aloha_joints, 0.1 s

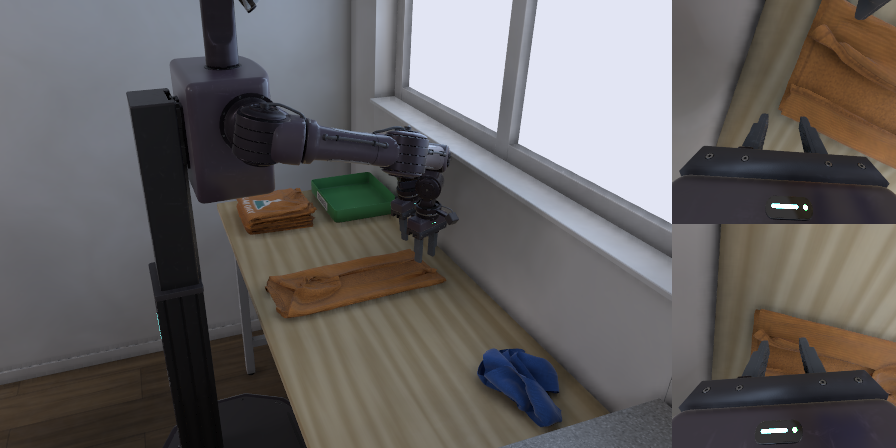R joints 79 11 -105 61 -70 -1 30, 549 -71 91, 0 0 -100, -94 -34 0, 43. L joints 50 8 -44 50 -76 -55 34, 586 82 78, 10 -1 -100, -94 -34 -9, 44. Torso joints 821. Base. Camera -168 -1279 892, 31 83 -45, 93 -36 -1
[0.871, 0.145, -0.762, 0.867, -1.331, -0.954, 0.597, 0.40, 1.374, 0.199, -1.833, 1.056, -1.216, -0.026, 0.530, 0.39, 0.821, 0.000, 0.000, 0.000]

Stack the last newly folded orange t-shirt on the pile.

[0.910, 0.117, -0.802, 0.774, -1.315, -0.907, 0.442, 0.40, 1.339, 0.147, -1.825, 0.910, -1.198, -0.013, 0.574, 0.39, 0.821, 0.000, 0.000, 0.000]
